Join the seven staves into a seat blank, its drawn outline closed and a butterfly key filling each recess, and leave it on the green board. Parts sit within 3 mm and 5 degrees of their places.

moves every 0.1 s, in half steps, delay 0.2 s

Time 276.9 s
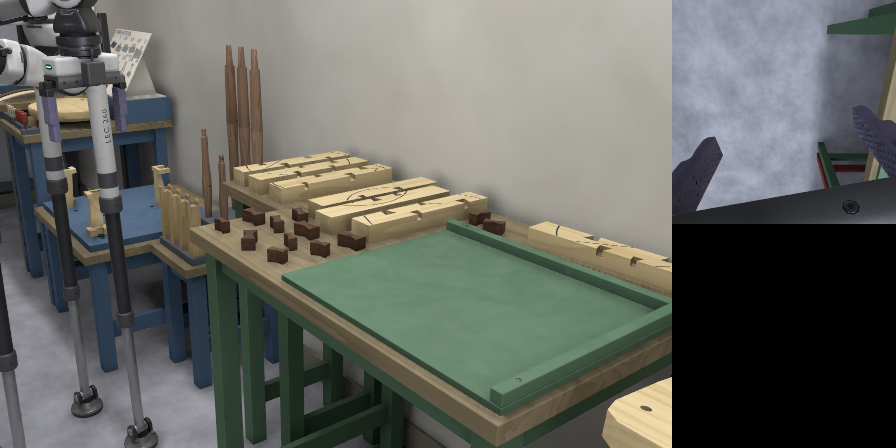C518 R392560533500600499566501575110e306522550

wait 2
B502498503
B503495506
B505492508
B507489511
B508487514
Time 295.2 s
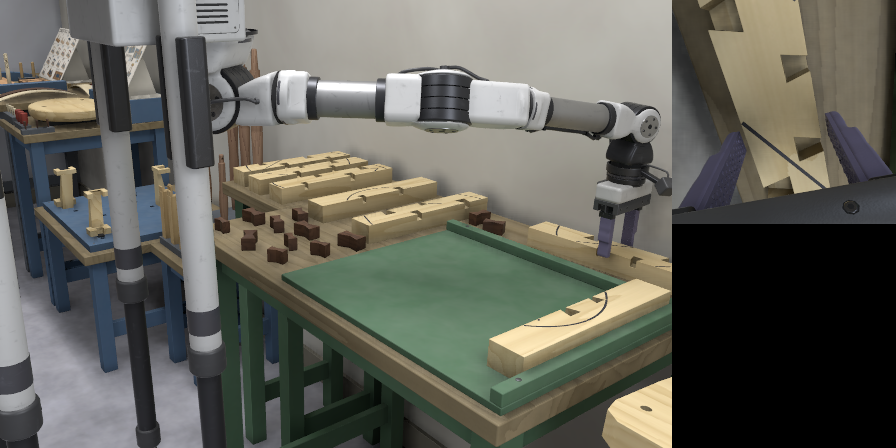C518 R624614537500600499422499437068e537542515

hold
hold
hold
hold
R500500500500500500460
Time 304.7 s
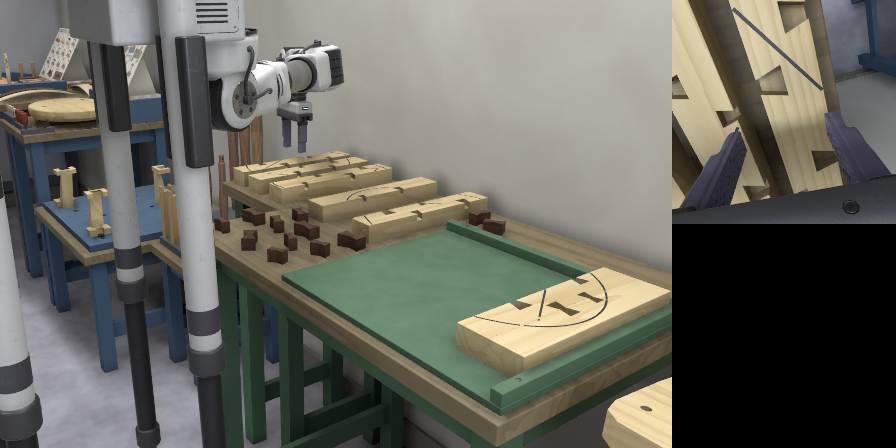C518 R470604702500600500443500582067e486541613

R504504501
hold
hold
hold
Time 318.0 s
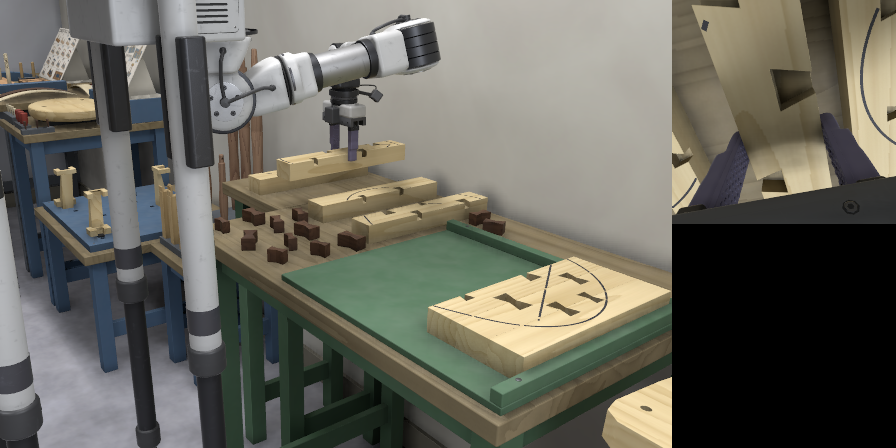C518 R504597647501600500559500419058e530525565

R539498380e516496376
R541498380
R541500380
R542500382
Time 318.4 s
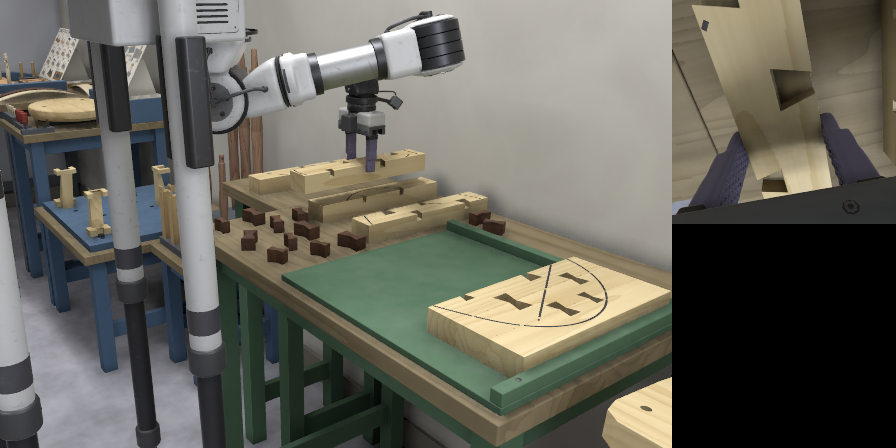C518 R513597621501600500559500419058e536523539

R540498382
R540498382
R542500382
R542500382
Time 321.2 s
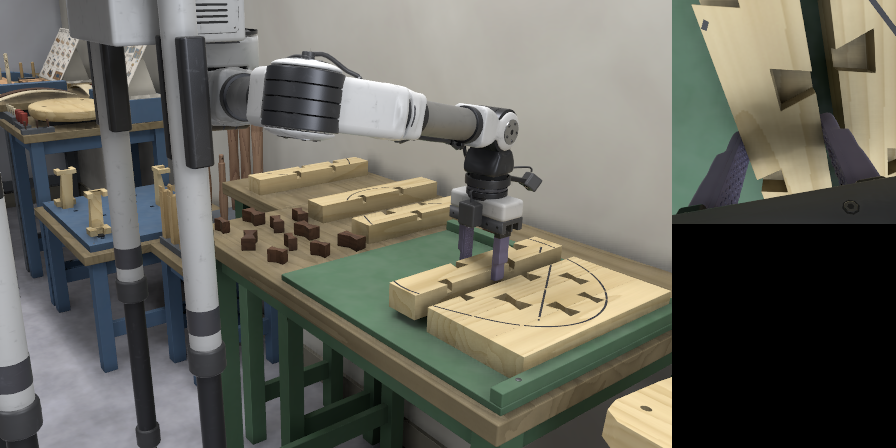C518 R556611504501600499559499419058e486531450

R505502503500500500509
R503500504500500500500
hold
R500500500498500498500
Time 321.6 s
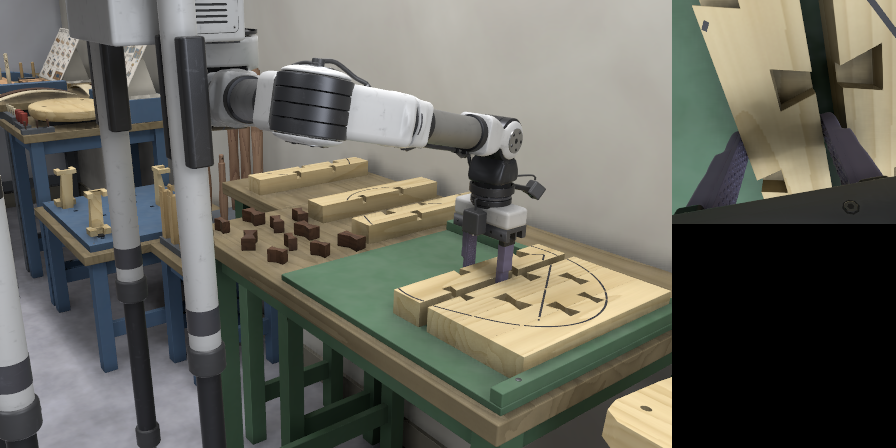C518 R558613505500600499559499419068e489533451

R498494498488500492500
R496486499478500484500
R496482499473500479500
R497484496474500481500
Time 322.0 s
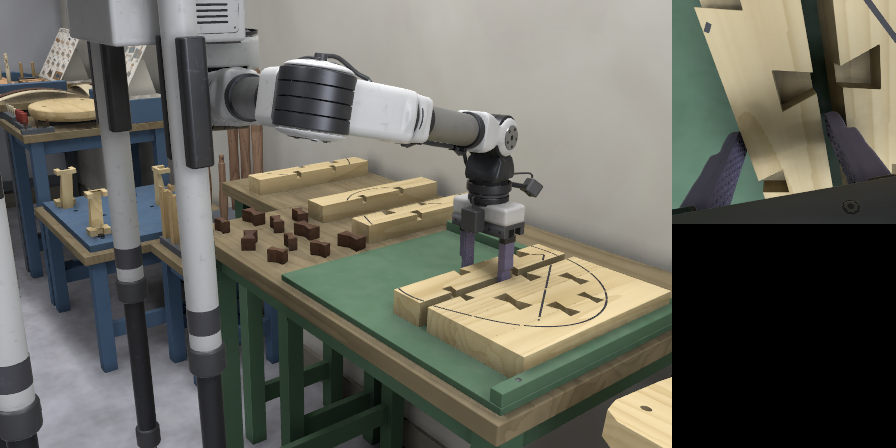C518 R558612505505600493559491420067e490532451

R505490493484500489500
R512496487
R515500483
R517500482
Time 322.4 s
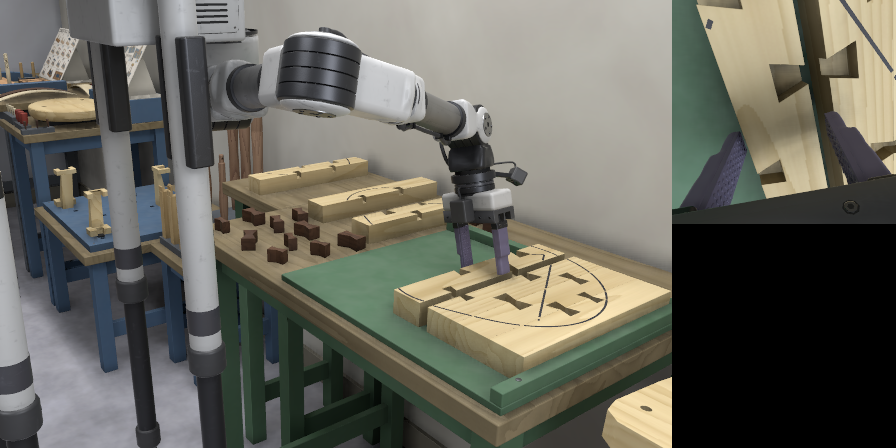C518 R558609504516596478557473422067e491525453

R516500489
R513500493
hold
hold
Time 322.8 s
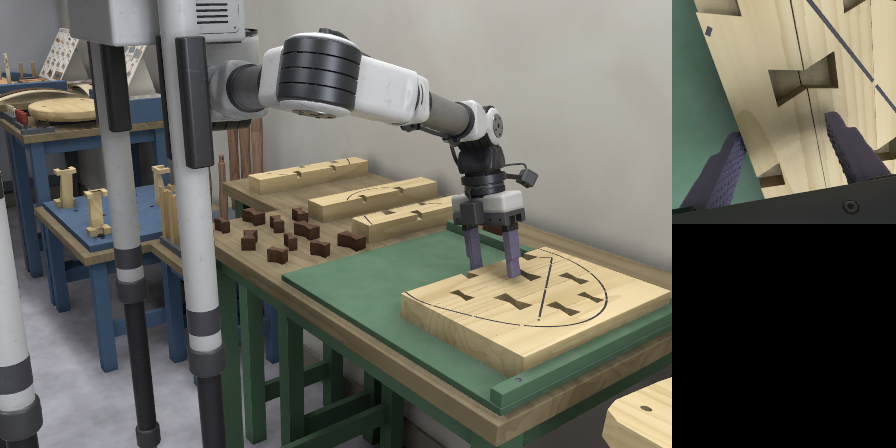C518 R561609501516596478557473422067e491525453

R499486504509500504500
R495472515516500511500
R488468543521500514500
R484472575519500515500
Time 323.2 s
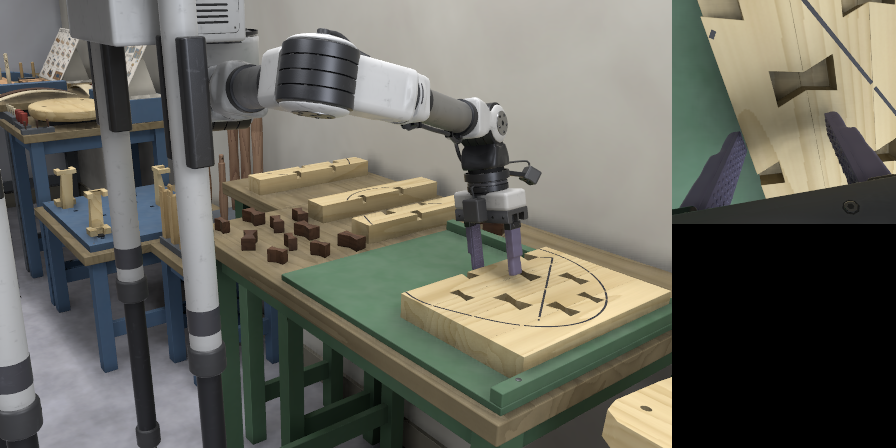C518 R561607502513598483558478421067e490525453

R483484601512500510500
R482494616
R479500622502500502500
R479500622502500502500e571510551
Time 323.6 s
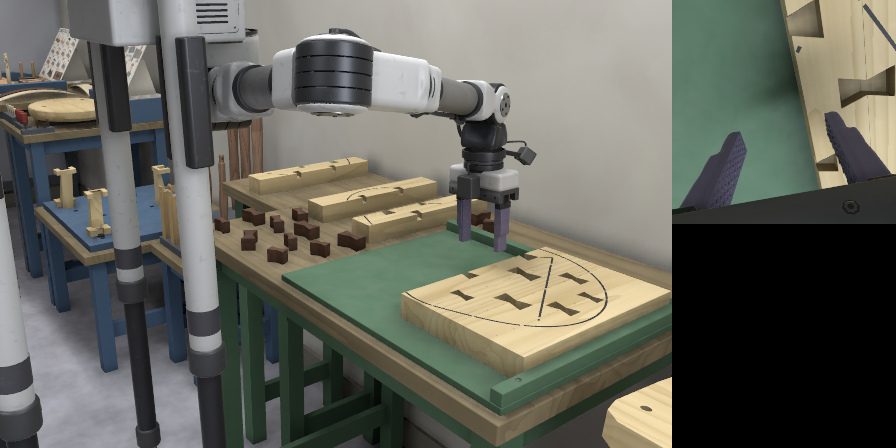C518 R558602520505600494559492419067e495525455

R481500622502502502500
R481500622502502502500
R481500622505500503500
R481500622
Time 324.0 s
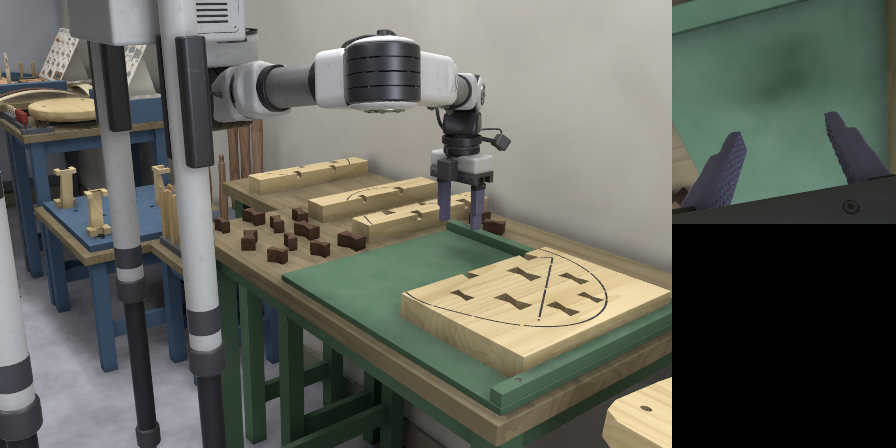C518 R553602550504600495558494419067e515526472

R481500622502500502500
R481500622502500502500
R481500618504500501500
R483502611
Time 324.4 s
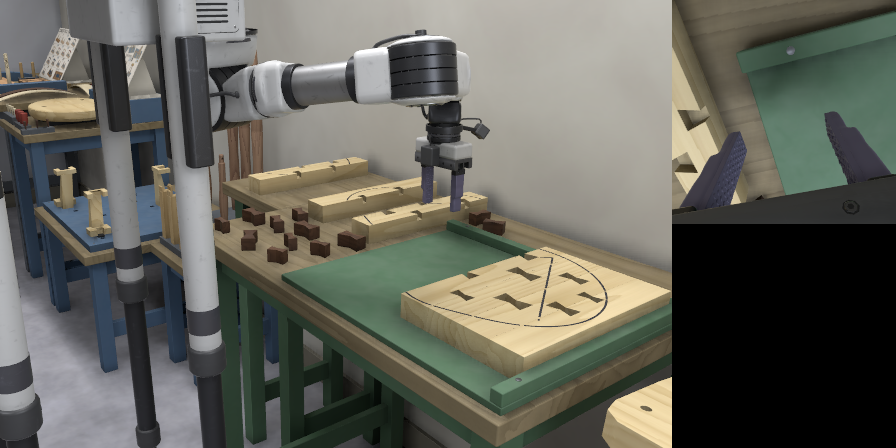C518 R549602574502600497558496419067e526527486

R486506593502500502500
R489514569
R495520538502500500500
R499520515
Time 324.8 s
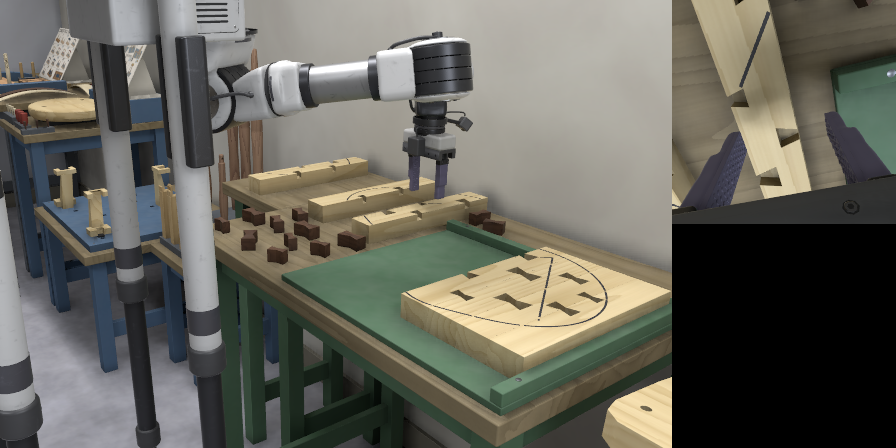C518 R545603596501600499558499419067e534529507

R499512504
hold
hold
hold
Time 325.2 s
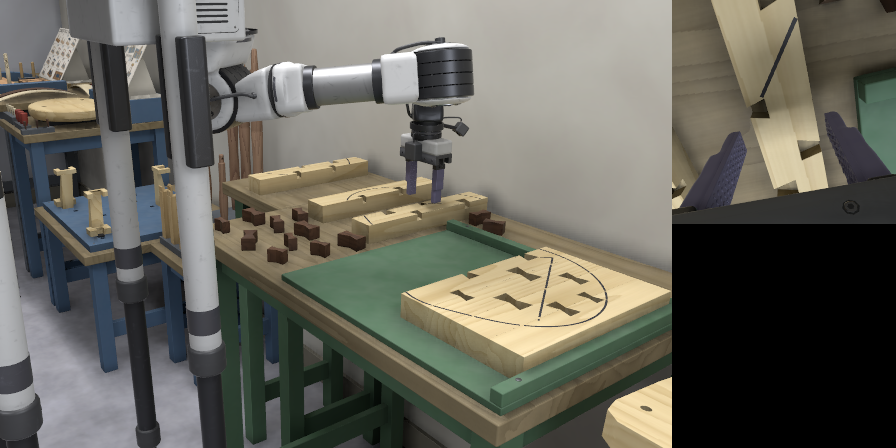C518 R545607600501600499558499419067e536531512

R502520498
R502540498e502526502
R500544500e504532497
R500536502502500500460e503524504
R500520500502500500460
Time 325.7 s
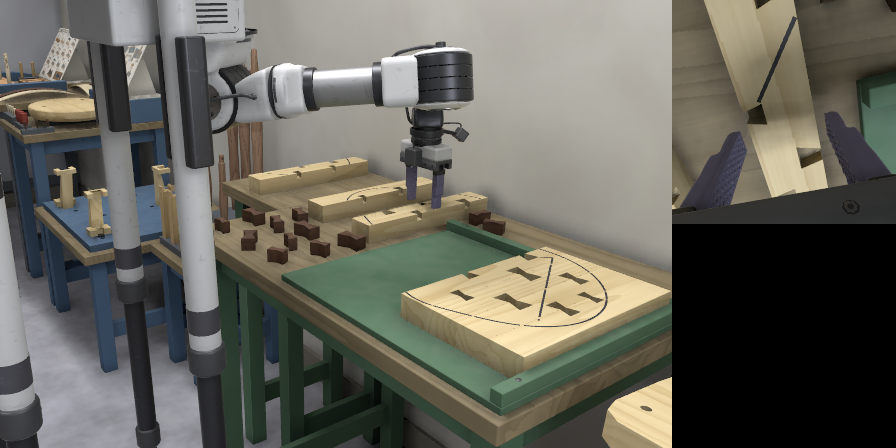C518 R545613599501600499558499419067e537536512

R500508498500500500460
hold
R500500500500500500460
R500500500500500500490
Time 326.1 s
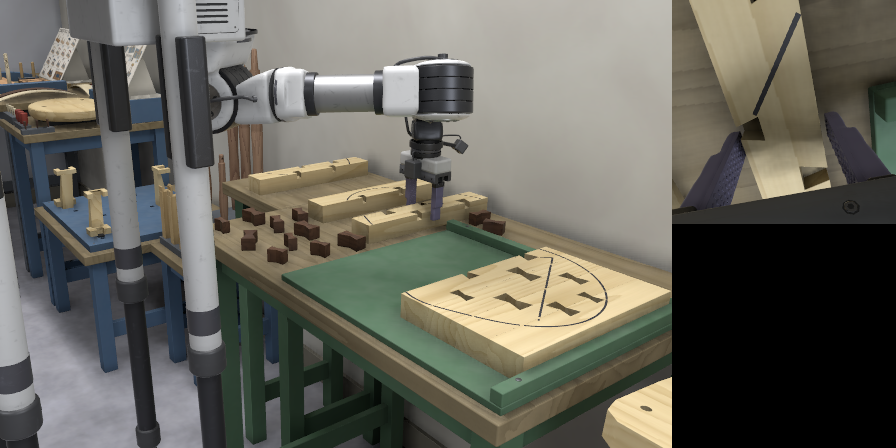C518 R545616599501600500558499419060e537537512

R500494500500500500490
R500468500500500500490
R499438496
R500414482
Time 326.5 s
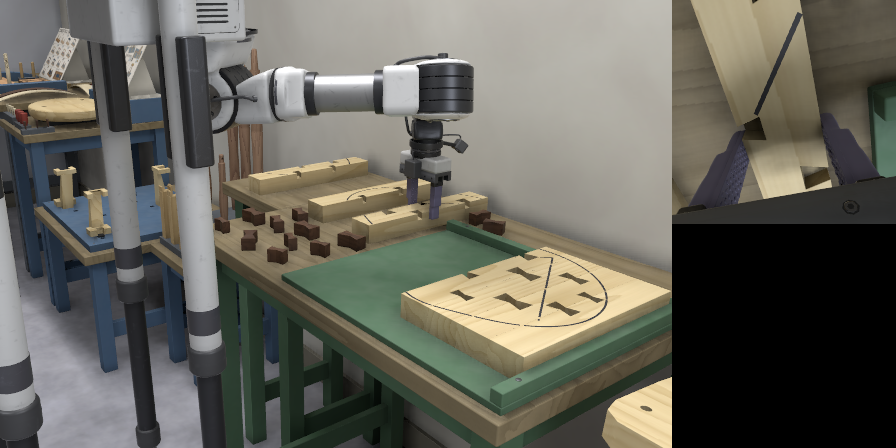C518 R545615599501600500558499419058e537537512

R500410461
R501440424
R501478394
R503496383
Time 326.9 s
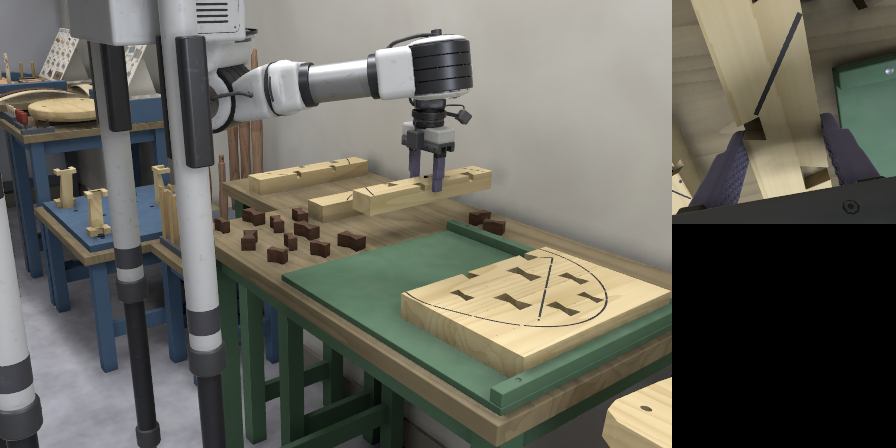C518 R545597590501600500558499419058e532527501

R503500381498500500500
R501500382
R501498382
R503498381e424506413
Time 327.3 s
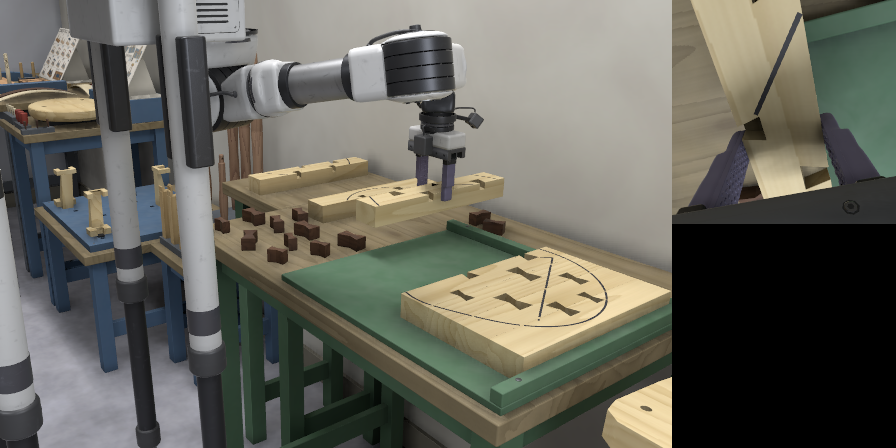C518 R546597567501600500559499419058e524526484

R503498381
R501498384
R501500384
R500506390
